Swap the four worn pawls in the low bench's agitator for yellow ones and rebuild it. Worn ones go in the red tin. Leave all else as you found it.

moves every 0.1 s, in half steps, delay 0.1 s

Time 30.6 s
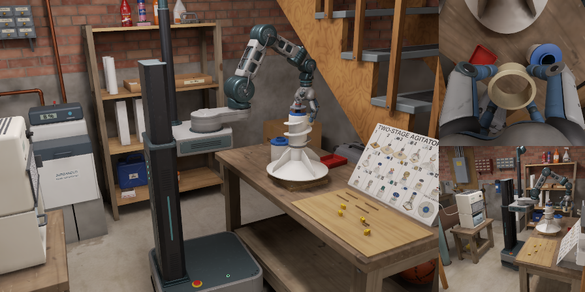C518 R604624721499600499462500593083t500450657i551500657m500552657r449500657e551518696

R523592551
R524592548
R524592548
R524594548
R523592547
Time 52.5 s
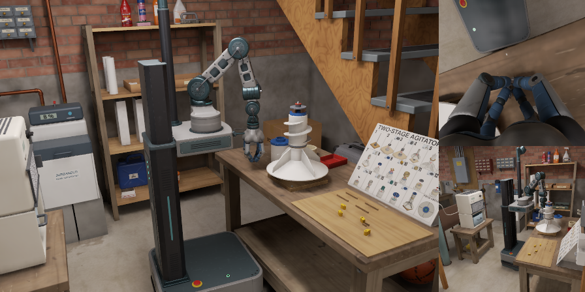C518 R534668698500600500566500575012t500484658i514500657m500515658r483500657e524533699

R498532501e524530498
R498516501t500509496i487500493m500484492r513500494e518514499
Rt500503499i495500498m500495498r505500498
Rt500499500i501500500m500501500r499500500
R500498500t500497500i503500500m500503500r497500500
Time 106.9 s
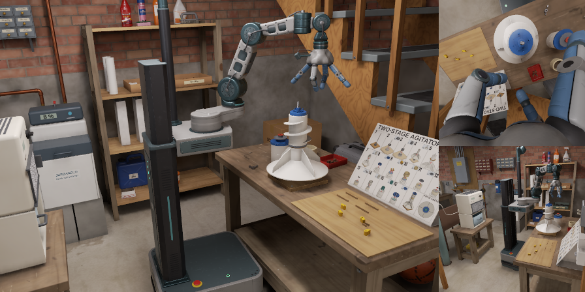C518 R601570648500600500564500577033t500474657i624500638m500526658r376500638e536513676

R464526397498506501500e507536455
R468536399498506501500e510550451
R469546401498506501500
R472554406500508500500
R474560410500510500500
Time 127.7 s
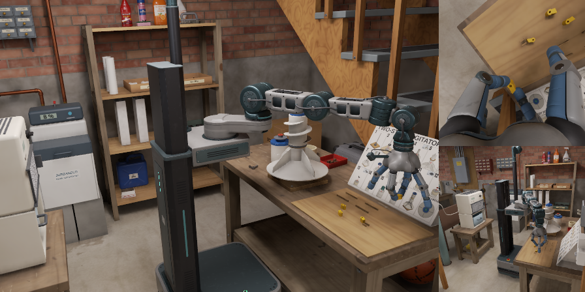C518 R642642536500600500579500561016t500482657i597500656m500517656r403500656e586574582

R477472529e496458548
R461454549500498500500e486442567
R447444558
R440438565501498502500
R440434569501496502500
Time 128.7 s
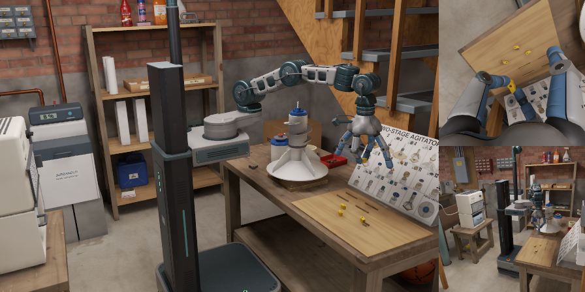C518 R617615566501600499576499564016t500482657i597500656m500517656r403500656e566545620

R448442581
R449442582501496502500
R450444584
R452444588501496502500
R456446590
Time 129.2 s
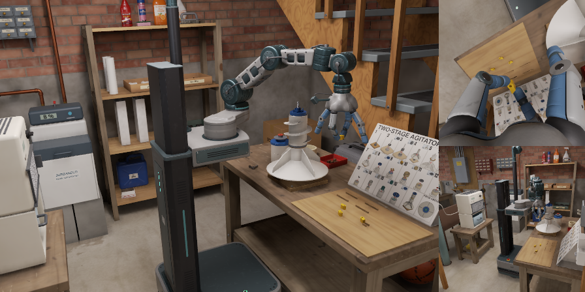C518 R604600587501600500574499567016t500482657i597500656m500517656r403500656e548531639

R457450592502498504500
R459452593502496504500
R464454597501496502500
R466456601501496502500
R469460601
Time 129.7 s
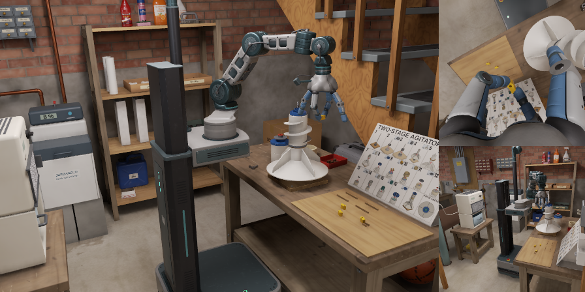C518 R593587612501600500572500569016t500482657i597500656m500517656r403500656e531519655

R474464603501498502500
R478468606501496502500
R481470606
R487476601503496501500
R491484592
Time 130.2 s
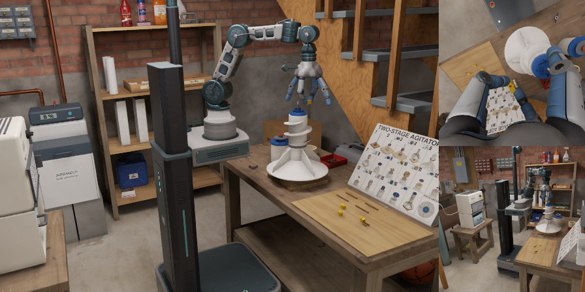C518 R586579637500600499570500571016t500482657i597500656m500517656r403500656e520513666

R495502566
R499516539501498502500
R500520516
R500514504
R500506500
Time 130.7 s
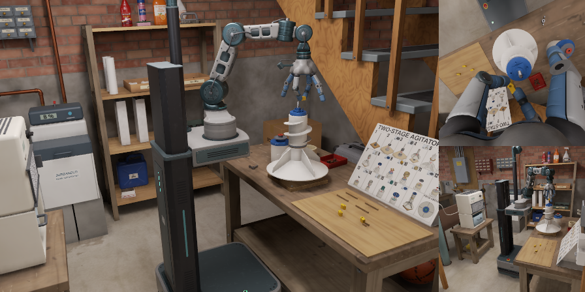C518 R585580653500600500569500572016t500482657i597500656m500517656r403500656e515512670

hold
hold
R500500500
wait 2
R500514500500496500500
R500528500500494500500
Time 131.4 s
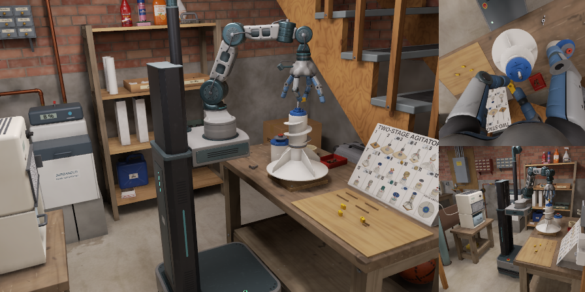C518 R585582653500600500568500573016t500482657i597500656m500517656r403500656e515512670

R500536500500494500500
R500536500
R499530498500498500500
R499524498
R500518500
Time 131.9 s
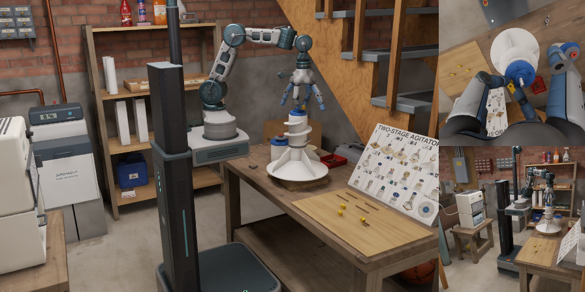C518 R585590653499600501566500575016t500482657i597500656m500517656r403500656e516513669

R500514500
hold
R500502500
hold
hold
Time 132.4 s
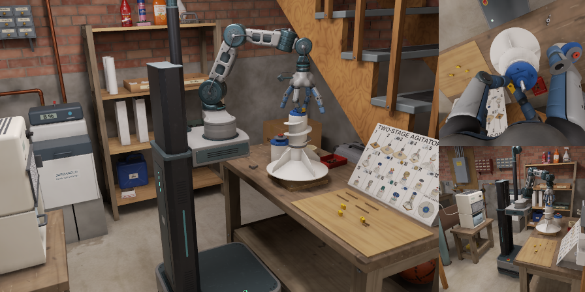C518 R585592653499600500566500575016t500482657i597500656m500517656r403500656e516513669

R501500502t500503499m500495498
Rt500501500m500501500
Rt500498500m500502500
R502496499t500496500m500504500
R502480499t500493500i508500496m500507500r492500496
R500462496500502500500t500496500i514500493m500503500r486500492e492500498
R489452472500512500500t500497500i515500491m500504500r483500489
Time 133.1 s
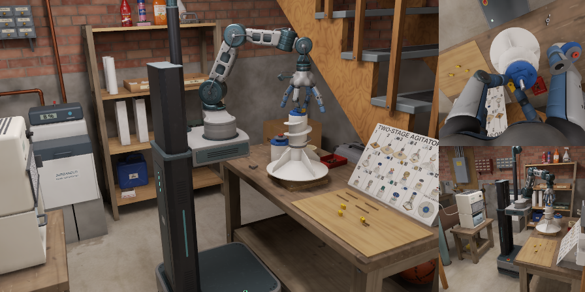C518 R585589653500600500566500575028t500476657i601500654m500523657r399500654e516513669

R480452443500524500500i514500490r484500489
R478476414500536500500i512500491r487500490
R477504399501546502500i510500492r491500493
R480522392500550500500i507500495e525494479
R488530390500552500500i504500496m500500501r497500498e537498475
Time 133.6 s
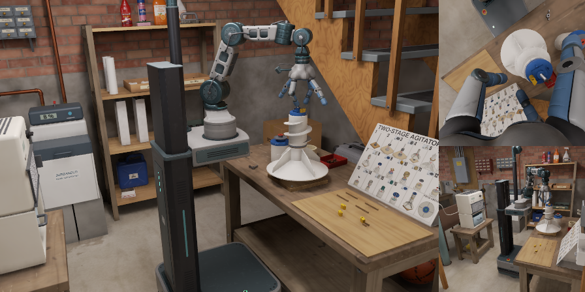C518 R580583633500600501586500552032t500474657i621500641m500526657r378500640e517512665

R500538395498554501500
R505544397498556501500
R513552402498556501500
R522558406500556500500
R529562411499556498500
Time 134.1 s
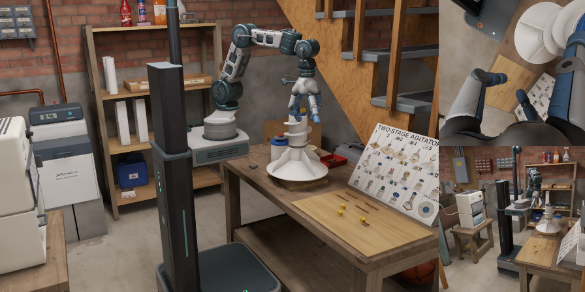C518 R581595606499600501600501503032t500474657i624500638m500526658r376500638e532516651

R534564416497556499500
R538568420497554499500
R543572424497552499500
R548574428499552498500e556556435
R550576434499552498500
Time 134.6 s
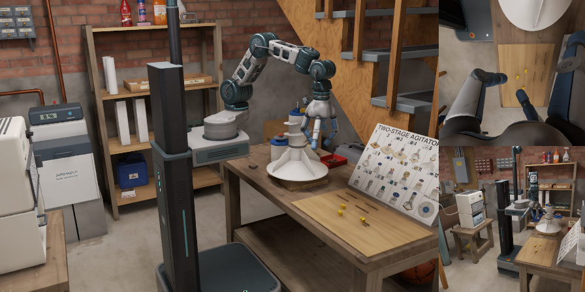C518 R590611586499600501591501458032t500474657i624500638m500526658r376500638e545524637

R554578436497550499500
R557578437497550499500
R557578442498548496500
R559578445498546496500
R561580449499546498500
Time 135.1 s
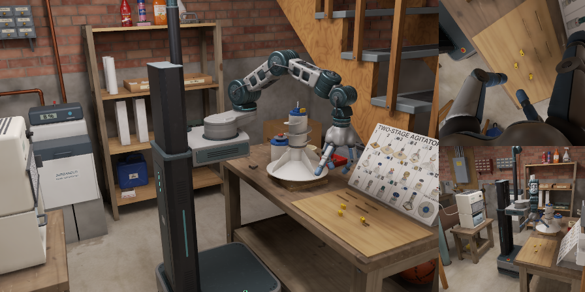C518 R605634567499600501557501418032t500474657i624500638m500526658r376500638e564545617

R564582451497546499500
R562578455496544497500e549576453
R554572461498538496500e540572456
R538560474498524496500
R523548488499512498500
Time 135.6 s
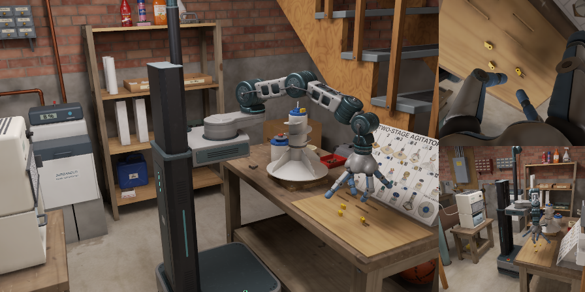C518 R619654554499600500521501402032t500474657i624500638m500526658r376500638e576563603

R512530500
R505516502
R501506502
hold
hold
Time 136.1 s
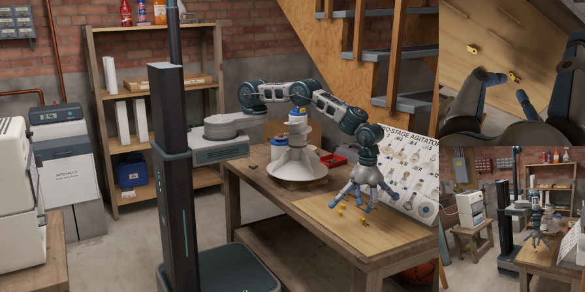C518 R621660553500600500518500402032t500474657i624500638m500526658r376500638e578566602

hold
hold
R502516499
R503532501
R503544501
R501546502499500498500
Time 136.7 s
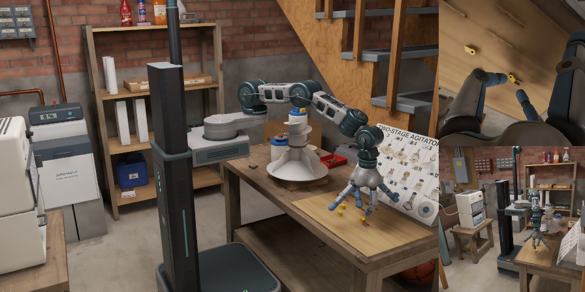C518 R622665554500600500518500402032t500474657i624500638m500526658r376500638e579569601

R500536500
R500522500t500505501m500494500
R500512500t500510501
Rt500505500m500495500
Rt500505500m500494500
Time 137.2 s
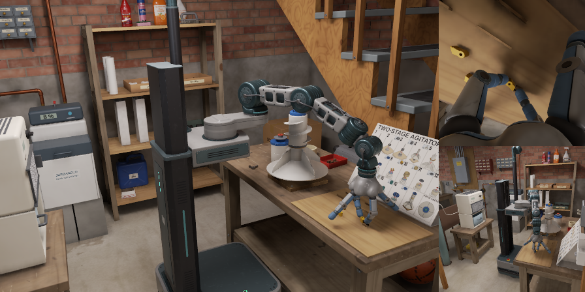C518 R622671553501600499518499402022t500481658i624500638m500522658r376500638e579572600

R498508505m500494500
Rt500502499m500498499
R498506505t500504498i499500501m500494497r501500501
R498494505t500507496i496500504m500489494r504500504
R498478505t500508496i493500506m500487494r507500506
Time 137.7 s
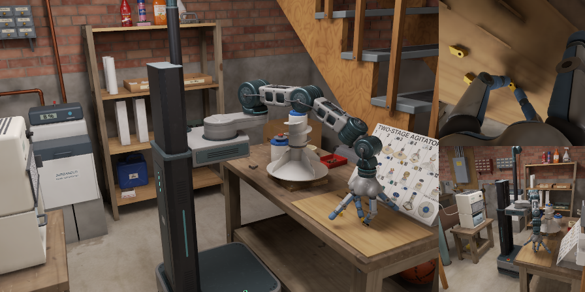C518 R622671553501600499518499402018t500483657i624500638m500520658r376500639e579572601

R499466503i493500506m500490495r507500506e497486506
R500466500t500502500i493500505m500497499r507500505
R500476500t500501500i493500505m500499500r507500505
R500486500t500495503i508500493m500507504r492500493
R500494500t500498501i507500494m500502502r492500494
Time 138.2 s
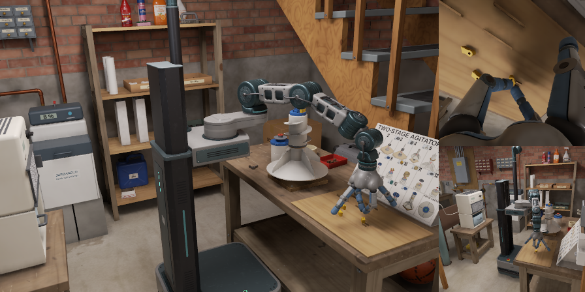C518 R622664554501600500518499402000t500491654i613500647m500509653r387500647e578568602

Rt500496502i509500493m500506503r491500492
Rt500501500i502500499m500499500r498500499
Rt500504498i494500505m500494497r503500503
Rt500505497m500492496r506500505
R500498500500504500500t500499499i497500503m500499499r503500502
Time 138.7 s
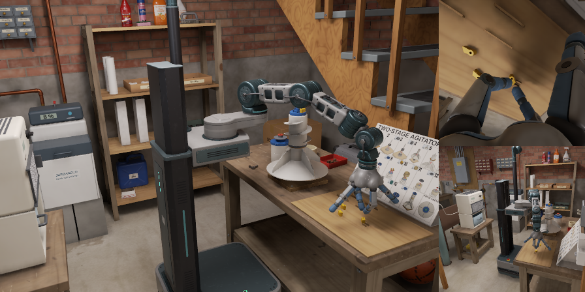C518 R622664554500600500518500402004t500489656i621500641m500512655r379500641e578568602

R499496498500510500500t500489502i504500497m500510503r498500498
R501492497500518500500t500484503i507500494m500517504r494500495
R501490497500524500500
R501490497500524500500m500509502r497500497
R501490497500522500500i502500498
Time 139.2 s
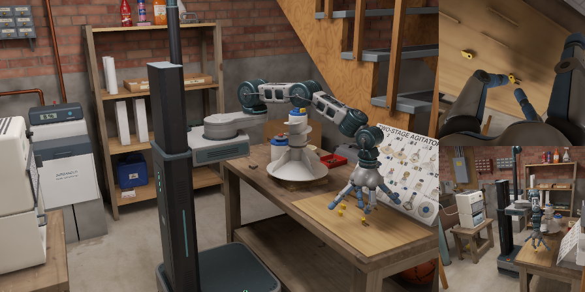C518 R622662553500600500504500400029t500475657i623500639m500523657r377500639e578567602

R501492497500518500500
R499494498500514500500
R499498498500508500500
R500500500500504500500
R500500500
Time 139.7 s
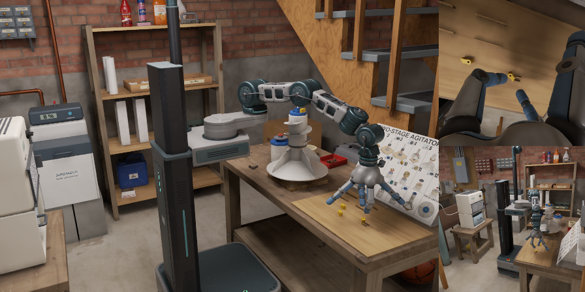C518 R622660552500600500491500400032t500475657i624500638m500526658r376500638e578566602

hold
hold
hold
hold
R500514500
R500532500
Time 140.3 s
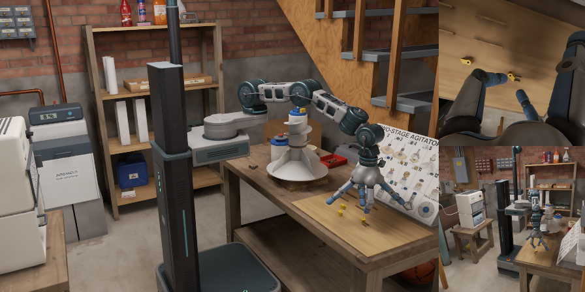C518 R622661552500600500491500400032t500475657i624500638m500526658r376500638e578566602

R500544500
R500546500500498500500e504532495
R500536500e503526496
R498524501t500505500m500495500e502516499
R500510500t500510500
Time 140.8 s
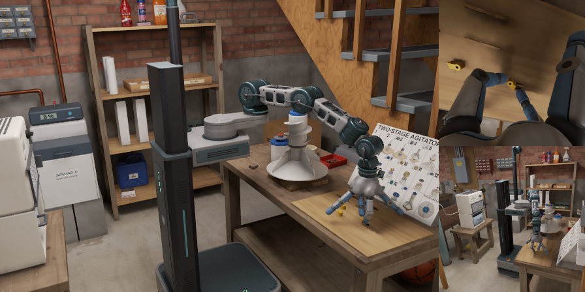C518 R622671552500600499491499400030t500476657i624500638m500524657r376500638e579573600

R499508503t500504500m500495500
Rt500505500m500495500
Rm500495500
R498508505503500501500m500495500
R500506504t500501500m500499500
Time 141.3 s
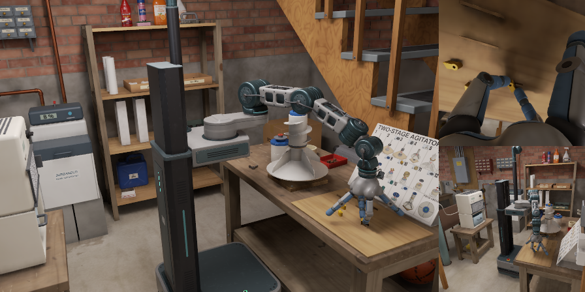C518 R622671552500600499491499400018t500483658i624500638m500520658r376500638e579573600

R500492504t500504498i499500501m500495497r501500501
R498478505t500507496i496500504m500490495r504500504
R499466503t500507496i493500506m500489494r507500506
R498466501t500505497i493500506m500492496r507500506
R500476500t500496503i503500497m500504504r497500497
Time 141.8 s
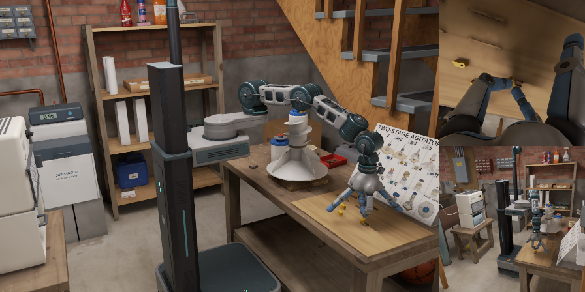C518 R622665553500600500491500400000t500490654i618500643m500510652r382500643e578569601

R502486499t500495503m500506504
R500494500t500499501i501500499m500500501r499500499
Rt500499501i502500498m500501501r498500498
Rt500503499i499500501m500496498r501500501
Rt500499501i502500498m500502501r498500498
Rt500491501i502500498m500509502r498500498
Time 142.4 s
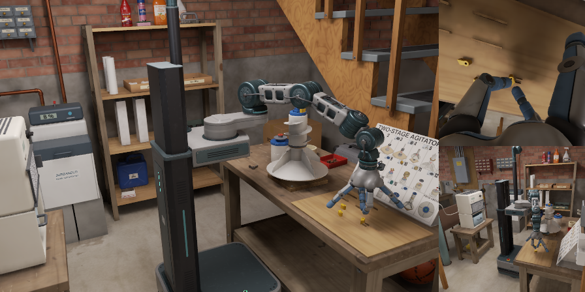C518 R622664553500600500491500400005t500488656i622500640m500512655r378500640e578568601

R499498498500506500500t500486501m500514502
R499494498500514500500
R499490498500522500500t500495500
R496488497500526500500
R496488497500524500500
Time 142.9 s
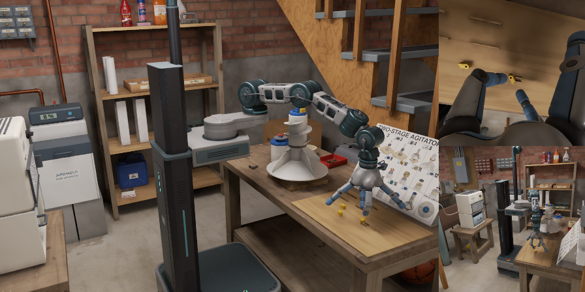C518 R622662552500600500477500403032t500474657i624500638m500526657r376500638e578567601

R499492498500518500500
R500496500500510500500
R500498500500506500500
hold
hold
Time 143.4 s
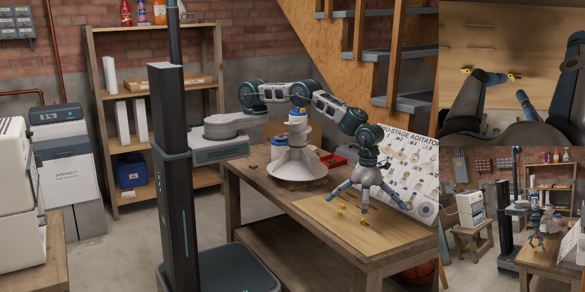C518 R621661552500600500467500406033t500474657i624500638m500526657r376500638e578566601

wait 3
R500514500
R500530500e502526499
R500544500
R500546500500502500500
R500536500
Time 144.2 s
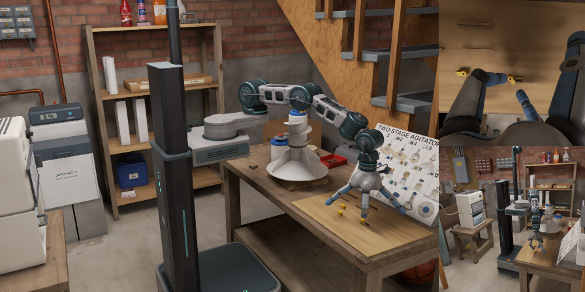C518 R621666552500600500467500405033t500474657i624500638m500526657r376500638e578570601

R502522499t500505500m500495500
R500512500t500502500m500499500
Rt500504499i498500502m500494498r502500502
R500502500t500505500i501500500m500501500r499500500
Rt500504501
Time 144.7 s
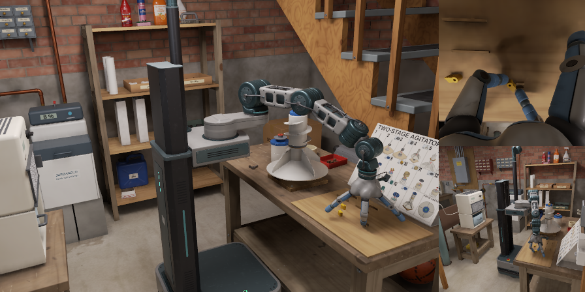C518 R621672552500600500466500406027t500477657i624500638m500523657r376500638e579574599

Rt500504501
R500498500t500501500m500499500
R500484500t500504498i498500502m500494498r502500502
R500470500t500506496i495500505m500489496r505500505
R500464500i493500506r507500506
